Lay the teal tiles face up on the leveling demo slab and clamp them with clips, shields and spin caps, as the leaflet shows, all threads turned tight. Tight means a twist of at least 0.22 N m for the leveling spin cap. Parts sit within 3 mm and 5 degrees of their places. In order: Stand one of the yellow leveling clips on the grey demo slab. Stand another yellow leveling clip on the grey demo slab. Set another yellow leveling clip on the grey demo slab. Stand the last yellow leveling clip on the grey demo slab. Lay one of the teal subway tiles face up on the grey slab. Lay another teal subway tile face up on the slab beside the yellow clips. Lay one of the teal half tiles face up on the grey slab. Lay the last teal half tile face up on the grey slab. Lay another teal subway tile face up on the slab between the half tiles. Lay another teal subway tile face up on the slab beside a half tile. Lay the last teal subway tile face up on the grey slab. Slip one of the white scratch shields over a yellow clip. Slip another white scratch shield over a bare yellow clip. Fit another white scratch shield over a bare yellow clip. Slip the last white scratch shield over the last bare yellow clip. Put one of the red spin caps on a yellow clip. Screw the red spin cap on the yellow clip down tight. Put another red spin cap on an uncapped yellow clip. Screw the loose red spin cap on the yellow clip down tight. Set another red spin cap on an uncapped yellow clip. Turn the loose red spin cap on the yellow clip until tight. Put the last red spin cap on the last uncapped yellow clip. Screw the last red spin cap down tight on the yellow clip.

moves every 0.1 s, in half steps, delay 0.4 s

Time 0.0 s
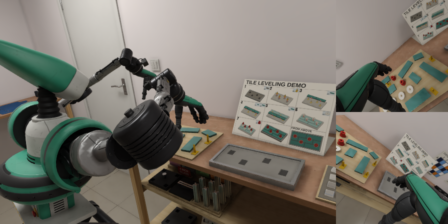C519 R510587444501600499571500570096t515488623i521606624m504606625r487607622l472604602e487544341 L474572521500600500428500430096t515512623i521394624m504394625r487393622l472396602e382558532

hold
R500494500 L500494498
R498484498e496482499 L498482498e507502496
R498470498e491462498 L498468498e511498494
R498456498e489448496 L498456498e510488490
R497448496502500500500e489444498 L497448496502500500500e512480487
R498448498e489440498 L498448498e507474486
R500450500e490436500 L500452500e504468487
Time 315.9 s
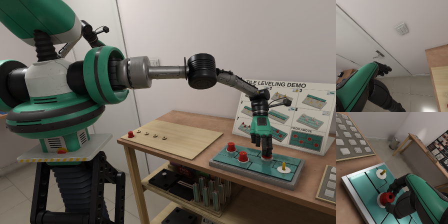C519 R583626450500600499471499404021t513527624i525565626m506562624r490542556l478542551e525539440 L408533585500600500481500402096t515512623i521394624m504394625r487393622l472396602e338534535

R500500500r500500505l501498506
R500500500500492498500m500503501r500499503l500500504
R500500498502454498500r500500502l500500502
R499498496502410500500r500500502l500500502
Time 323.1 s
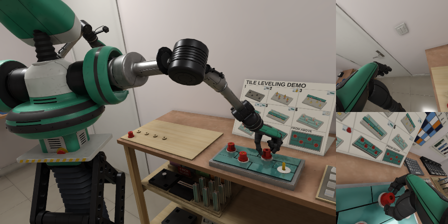C519 R584627449501600499597500523035t515522624i524572626m506571625r490541566l478539559e512524400 L407533585501600500481500402096t515512623i521394624m504394625r487393622l472396602e338534535

R502500500502466500500
R500502502500468500500
R498502500500468500500
R500500500500466500500
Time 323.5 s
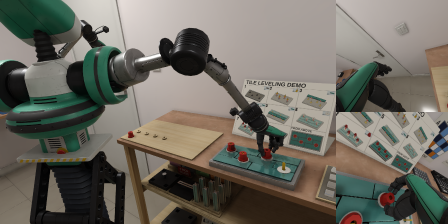C519 R584627449501600499587499550035t515522624i524572626m506571625r490541566l478539559e514518405 L408533585500600500481500402096t515512623i521394624m504394625r487393622l472396602e338534535

R500500500500466500500
R500500500500466500500
R502498502500450500500t500505500i500493499m500496500
R503498504500418500500
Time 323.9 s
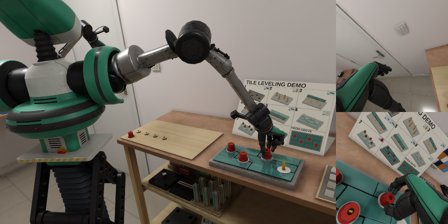C519 R585626449502600500573499569035t515522624i524572626m506571625r490541566l478539559e518513417 L408533585500600500481500402096t515512623i521394624m504394625r487393622l472396602e338534535

R500500500500416500500
R498502498500448500500t500501500i499496500m500496500
R500500498500482500500t500499500m500496500
R500500500500500500500i500501500
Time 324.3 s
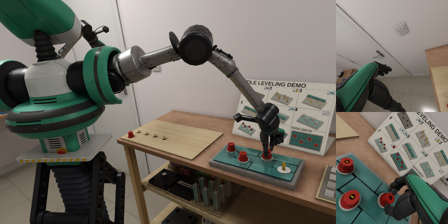C519 R585626450502600500547499588031t515524624i524569625m506569625r490541566l478539559e520515422 L407533585501600500481500402096t515512623i521394624m504394625r487393622l472396602e338534535

R500500500500530500500t500508498i500498499m500499499r500500499
R500500500500572500500t501516496i499494498m500496498r500500497l501500498
R499500496500586500500t502523493i498489497m500493497e481450467
R495500497500568502500t503520494r500500497l501501497
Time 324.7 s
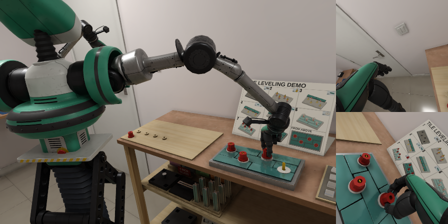C519 R585626450502600500516500599025t515525624i524565625m506564625r490541566l478539559e523523425 L408533585500600500481500402096t515512623i521394624m504394625r487393622l472396602e338534535

R498498498500546500500i498488497m500494498r500500497
R498498498500538500500l500500498
R498500500500536500500r500500497l500500498
R500498498500536500500t505518495r500500497l500500498
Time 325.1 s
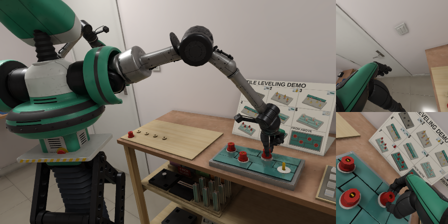C519 R585627449502600499557499582018t513530623i524565625m506562623r490541564l479539558e520516422 L408533585500600500481500402096t515512623i521394624m504394625r487393622l472396602e338534535

R500498498500534500500
R498498500500532500500r500501497l500501498
R496498501500528500500
R496500501500526500500
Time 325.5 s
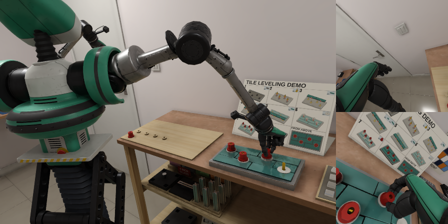C519 R585627449501600500577499564018t513530623i524565625m506562624r490541561l479540555e518513416 L408533585500600500481500402096t515512623i521394624m504394625r487393622l472396602e338534535

R498500502500526500500t505516495r499501498l500501498
R498500502500526500500m500495498
R498500502500526500500t505515495r499501499
R498500502500526500500
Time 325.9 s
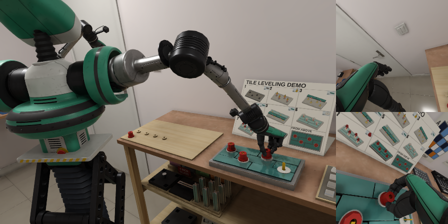C519 R584627448501600500589499545018t514530624i524565625m506562624r491541557l479541553e513520404 L408533585500600500481500402096t515512623i521394624m504394625r487393622l472396602e338534535

R498502502500526500500i499489496r500501500
R498502502500548502500
R496502503500580502500
R497502505500604502500t505518495i498488497m499495498
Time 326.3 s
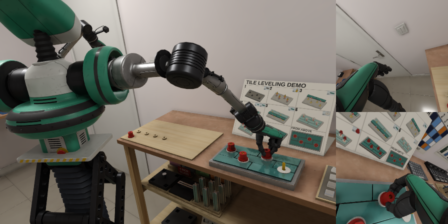C519 R584628448501600500596499528018t514530624i524565625m506562624r490542556l478542551e510526398 L408533585500600500481500402096t515512623i521394624m504394625r487393622l472396602e338534535

R497502505498612500500t506518494
R499502506498614500500
R499502506498616502500
R499502506498616502500
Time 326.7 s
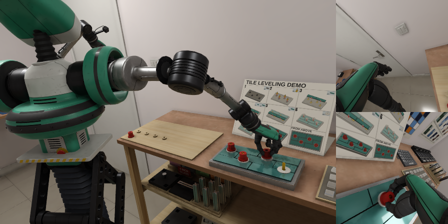C519 R583628448500600500599500486018t514530624i525565625m506561623r490543556l478542551e511531398 L407533585501600500481500402096t515512623i521394624m504394625r487393622l472396602e338534535

R501502506498614502500
R503502504498614502500
R505502503498616502500t505516495
R503502504500590500500t502508498i499494498m500498499
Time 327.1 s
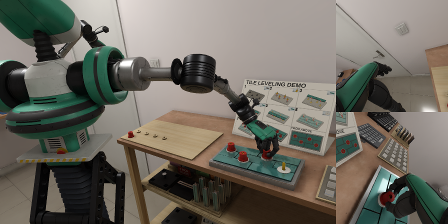C519 R583628449500600500559500419018t515530624i524565625m505561623r490543556l478542551e519535412 L407533585501600500481500402096t515512623i521394624m504394625r487393622l472396602e338534535

R502500502500550500500t500501500i500501500m500501500
Rt500499500i500501500m500501500
R502498498500500500500t501499500i500502500m500502500
R502498500502494498500t501498500i500503500m500502500
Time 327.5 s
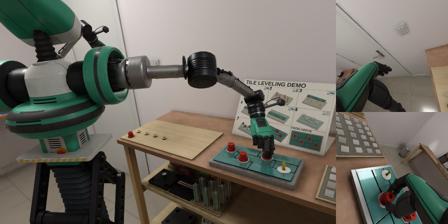C519 R583627450499600499484499401018t515530624i524565625m505561623r490543556l478542551e525537434 L407533585501600500481500402096t515512623i521394624m504394625r487393622l472396602e338534535

Rt502498500i500504500m500504500
R500500500500498500500t501494500i500505500m500506501r500500503l500500502
Rt501495500i499503500m501506501r500499504l501498505
Rm501505501r500498507l500498503
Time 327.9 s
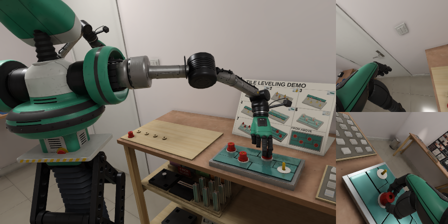C519 R583627450500600500473499404022t514527624i525567625m505563624r490543556l478542551e525538441 L407533585500600500481500402096t515512623i521394624m504394625r487393622l472396602e338534535

R500500498500474500500l501498505
R499500496498434500500m500502501r500500503l500500503
R499498496500406500500r500500502
R500498498500396500500r500500502l500500502
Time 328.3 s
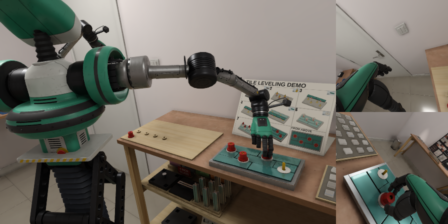C519 R583627450500600500474500403033t515522624i524572625m506569624r490542559l478541554e525538440 L408533585500600500481500402096t515512623i521394624m504394625r487393622l472396602e338534535

R500498498502394500500e478480411 Le500500500
R500500500500394500500
R502498498500396500500r500499501
R502500500502396500500m500499500l501499501e467478427
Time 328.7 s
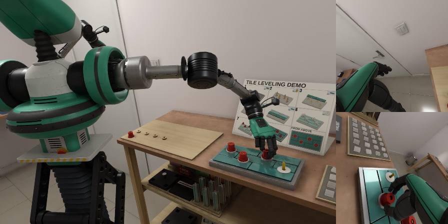C519 R583627449499600499521499402035t515522624i524572625m506572625r490541564l478540558e524536429 L408533585500600500481500402096t515512623i521394624m504394625r487393622l472396602e338534535

R502500498502394500500t500505501i500495500m500495500
R500500498502394500500t500509501
R499500496502418500500t500504500i500495500m500495500
R502500498502454500500t500505500i500495500m500495500
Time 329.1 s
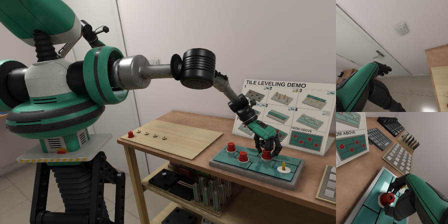C519 R583627449499600498582499442035t515522624i524572625m506572625r490541566l478540559e519531412 L408533585500600500481500402096t515512623i521394624m504394625r487393622l472396602e338534535

R502500500t500505498i500497499m500497499
R500500500500502500500t501514496i499494498m500495497r500500497l500500498
R498502500500534500500t502521493i499491497m500493496e505518505
R498502500500574500500t502520493i498489497m500493497r500500497l501500497
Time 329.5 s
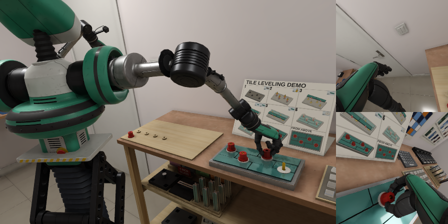C519 R583627448500600498600500502025t515527625i524567626m506566625r490540566l479539560e513526401 L407533585501600500481500402096t515512623i521394624m504394625r487393622l472396602e338534535

R498502502500602500500r500500497l501501497
R498502502500612500500i498489497r500500497
R498502502498614500500m499493498r500500497l500500498
R498502502498614502500r500500497l500500498
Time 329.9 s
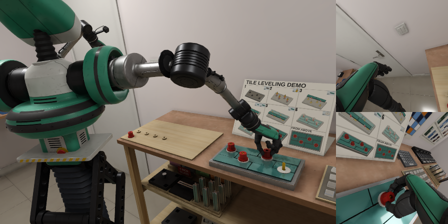C519 R583628448500600499600500491019t514530624i524566625m506563624r490540564l479539558e513527401 L407533585500600500481500402096t515512623i521394624m504394625r487393622l472396602e338534535

R498502502498614502500
R498502502498612500500t505519495r500501497l500501498
R500502500496612501500
R502502500498612502500t505518495
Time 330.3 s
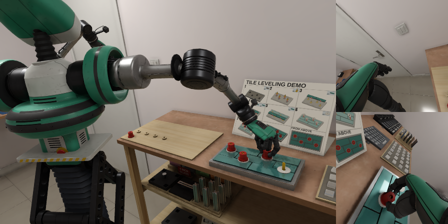C519 R583628449500600499565500424019t513531623i524566625m506563624r490540560l479539555e519532413 L407533585501600500481500402096t515512623i521394624m504394625r487393622l472396602e338534535

R500500500500588500500t502509498i499495499m500497499r499500500
R500500500500550500500t500500499i500501500m500501500r500499501l500499501
Rt500499499i500501500m500501500
R500498498500500500500t500499500i500502500m500502500
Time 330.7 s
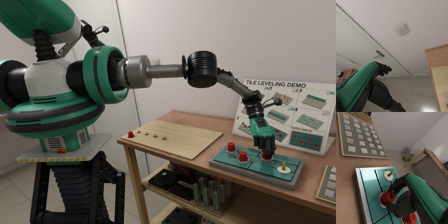C519 R583628450500600499493499400018t513530624i524566625m505562624r490541558l479540553e524536432 L407533585501600500481500402096t515512623i521394624m504394625r487393622l472396602e338534535

R500498498500494500500t501499500i500502500m500502500
Rt501498500i500504500m500504500
Rt502494500i500504500m500506500r500500503l501500502
Rt502494500m500506501r500500504
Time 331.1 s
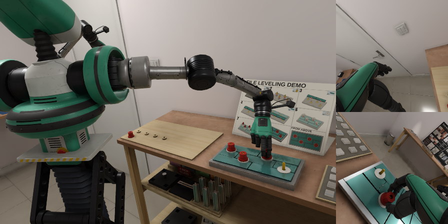C519 R583627450500600499462499408022t513528624i524567625m505563624r490540558l478539553e525540444 L408533585500600500481500402096t515512623i521394624m504394625r487393622l472396602e338534535

Rm501504501r500499503l500501504
R500498498500472500500t501499501r500500502l500500503
R499498496500430500500r500500502l500500504
R497498496500398500500m500501500l500500502
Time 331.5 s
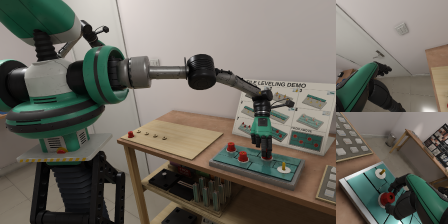C519 R583627450500600499464499407030t514524624i524571625m506569624r490540560l479539554e525540443 L408533585500600500481500402096t515512623i521394624m504394625r487393622l472396602e338534535

R498498498500386500500r500500502
R500498498502382500500l500500501
R502500500502382500500r500500502e469480398
R502500500502382500500r500501501
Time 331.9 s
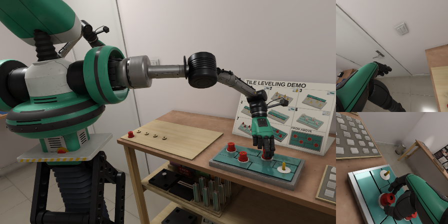C519 R583627449499600499494499400035t515522625i524572625m506571625r490539563l479539559e525537437 L408533585500600500481500402096t515512623i521394624m504394625r487393622l472396602e338534535

R502500500500382500500
R501498496500382500500r500501501
R501500496502382500500
R502500498502398500500
